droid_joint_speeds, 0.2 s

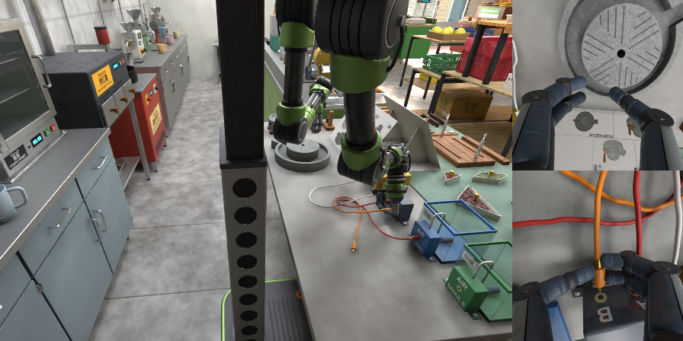R joints -44 18 59 -22 -100 -47, 423 77 36, -2 16 -99, -2 99 16, 6, tips 0 -11 126, 12 11 130, -12 13 130. L joints 54 -10 117 -23 -75 -145, 263 546 192, 0 0 -100, 0 100 0, 29, tips 0 24 145, 12 -22 147, -12 -22 147. Torso joints 741. Base. Camera -148 -756 764, 8 85 -52, 99 -10 -1

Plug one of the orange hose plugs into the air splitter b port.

[0.04, 0.07, -0.10, -0.01, 0.04, -0.02, 1.00, 0.000, 0.000, 0.000, 0.000, 0.000, 0.000, 0.000, 0.000, 0.000, 0.00, 0.00, 0.00, 0.00, 0.00, 0.00, 0.77, 0.000, 0.000, 0.000, 0.000, 0.000, 0.000, 0.000, 0.000, 0.000, 0.000, 0.000, 0.000, 0.00]
